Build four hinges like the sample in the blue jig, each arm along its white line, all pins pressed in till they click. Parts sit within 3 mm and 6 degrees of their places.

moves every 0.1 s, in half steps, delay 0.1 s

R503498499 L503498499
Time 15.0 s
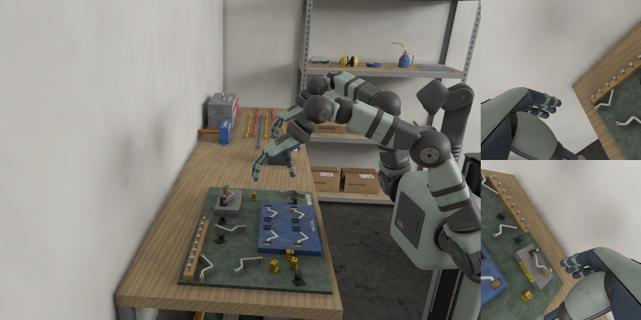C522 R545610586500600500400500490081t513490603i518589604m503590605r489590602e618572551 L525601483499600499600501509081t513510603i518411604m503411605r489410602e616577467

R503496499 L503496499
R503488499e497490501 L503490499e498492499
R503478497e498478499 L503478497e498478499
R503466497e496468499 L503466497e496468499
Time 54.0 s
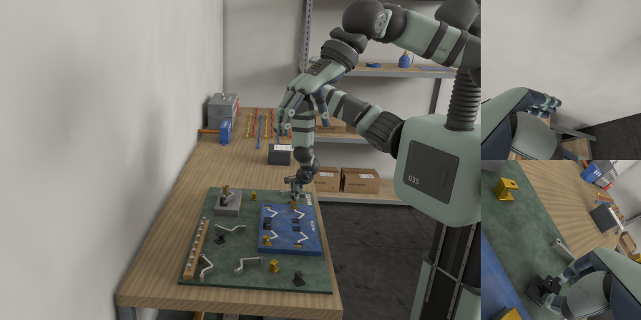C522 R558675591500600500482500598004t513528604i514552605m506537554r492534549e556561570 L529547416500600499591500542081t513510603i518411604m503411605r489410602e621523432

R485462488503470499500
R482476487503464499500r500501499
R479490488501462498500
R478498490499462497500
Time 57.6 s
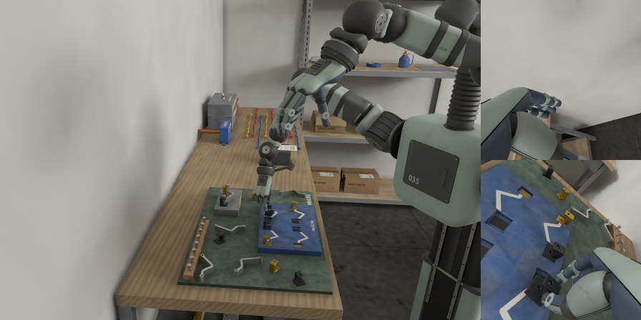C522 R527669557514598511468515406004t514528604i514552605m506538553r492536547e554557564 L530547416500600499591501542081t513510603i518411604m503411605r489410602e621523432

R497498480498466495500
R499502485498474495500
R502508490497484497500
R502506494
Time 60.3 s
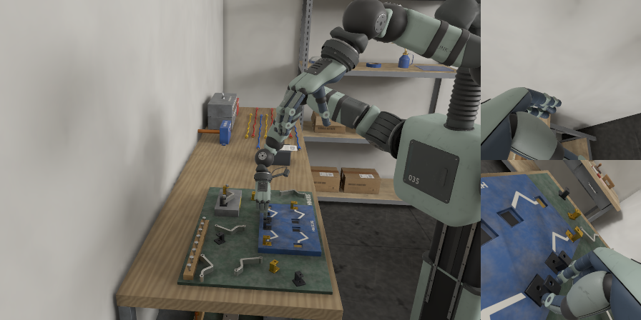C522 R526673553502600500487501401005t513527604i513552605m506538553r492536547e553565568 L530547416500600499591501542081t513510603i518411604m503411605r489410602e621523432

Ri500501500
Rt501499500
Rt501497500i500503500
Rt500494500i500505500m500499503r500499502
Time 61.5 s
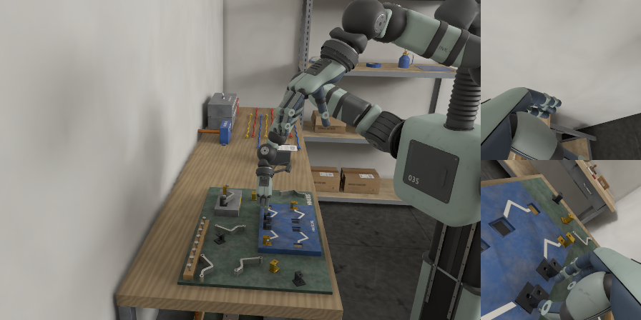C522 R527666550501600500482500402017t513519604i513560605m506536562r492533555e555555564 L530547416500600499591500542081t513510603i518411604m503411605r489410602e621523432

R523494410500534500500
R526498405500538500500e499480474
R526498405500538500500
R526496403500538500500
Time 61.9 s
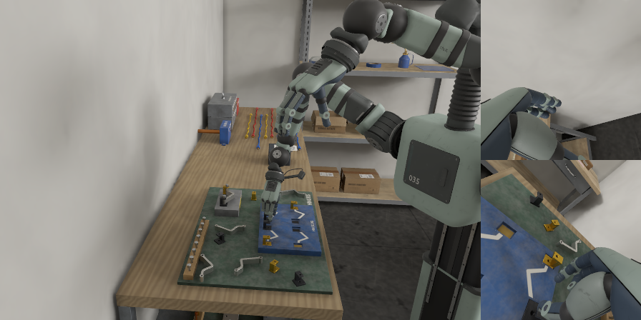C522 R532664530501600500457500410018t513518604i513560605m506536562r492533555e555550558 L530547416500600499591500542081t513510603i518411604m503411605r489410602e621523432

R526498403500538500500
R526498405499538502500
R524498404499538502500
R524498404500538500500
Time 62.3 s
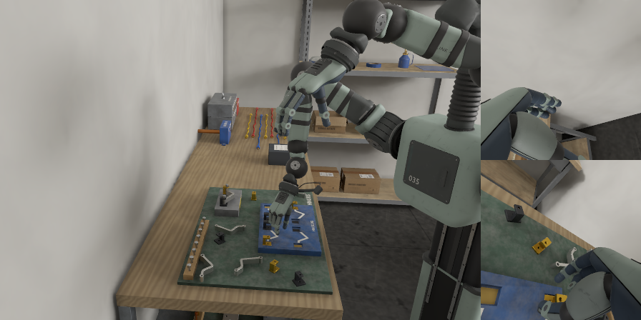C522 R537664512501600500436500423018t513518604i513560605m506536562r492533555e552550549 L530547416500600499591501542081t513510603i518411604m503411605r489410602e621523432

R523498410500536500500e491490360
R522500421500532500500e506490365
R519500428500530500500e520494375
R517508432499530502500e526510371
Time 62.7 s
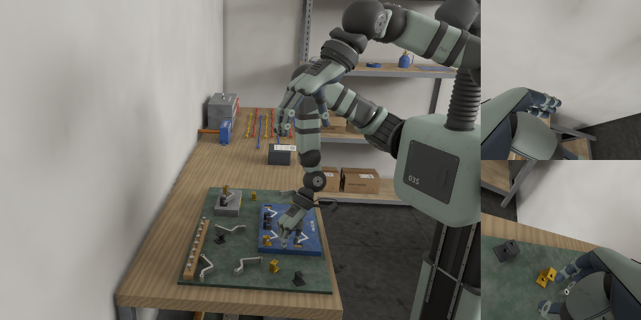C522 R542665493501600500418501442018t513518604i513560605m506536562r492533555e550548522 L529547416500600499591500542081t513510603i518411604m503411605r489410602e621523432

R517522432499530502500e534530361
R513528443499524502500
R507526464499516502500
R503518486
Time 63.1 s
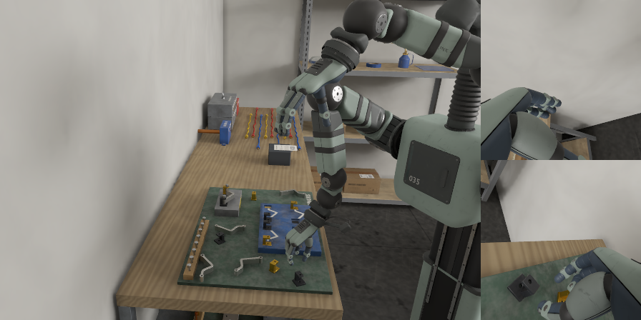C522 R546670478500600500408500460018t513518604i513560605m506536562r492533555e558554491 L530547415500600499591500542081t513510603i518411604m503411605r489410602e621523432

R503508499500504500500
hold
hold
hold
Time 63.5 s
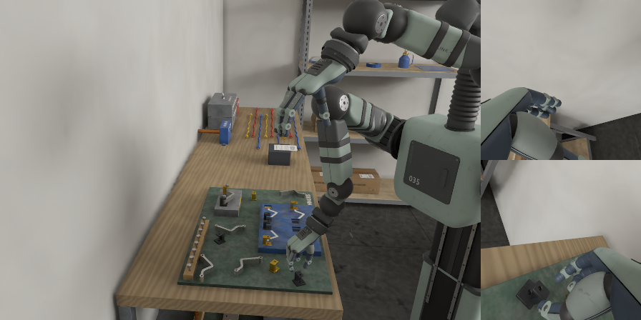C522 R546672477500600499407500463018t513518604i513560605m506536562r492533555e559556490 L530547416500600499591500542081t513510603i518411604m503411605r489410602e621523432

R502498501
hold
R501498503
hold
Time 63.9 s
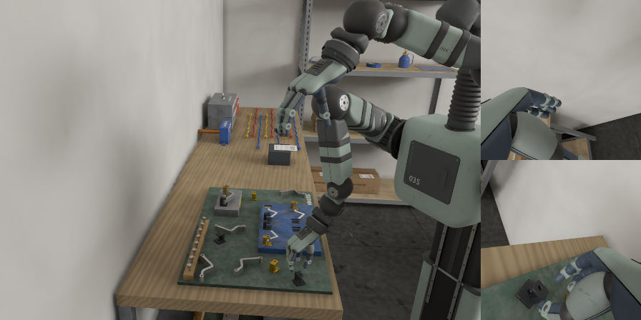C522 R546671477500600500407500463018t513518604i513560605m506536562r492533555e559556490 L530547416500600499591500542081t513510603i518411604m503411605r489410602e621523432

R501500503
hold
hold
R503502499
